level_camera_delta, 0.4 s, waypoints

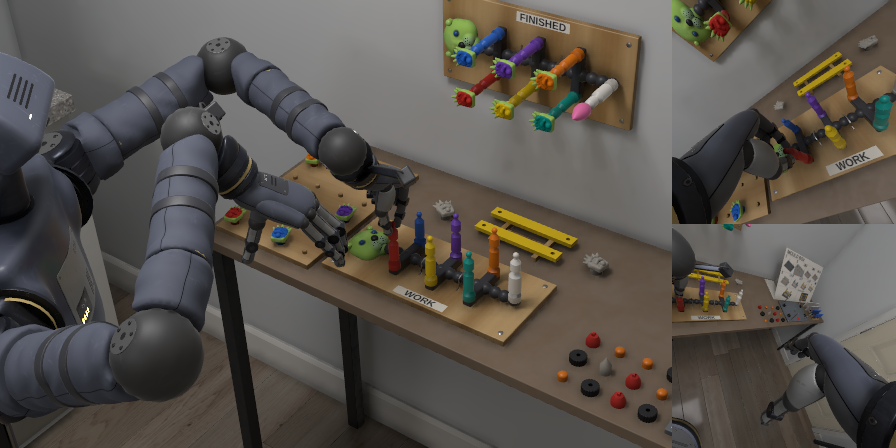R -117 881 1168, 0 100 0, 100 0 5, 96, tips 15 -12 123, 21 106 124, 4 106 125, -13 107 122, -28 104 102. L 20 1091 1508, 0 100 -1, -56 -1 -83, 2, tips 14 -34 124, 16 -58 125, 6 -44 66, -9 -40 59, -22 -41 53. Base. Camera 1205, -4 58 81, 100 7 0

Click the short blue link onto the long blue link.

R500500500 L500481507500504500513t501508500i499490500m500500507r500501504l500501505 B500500500
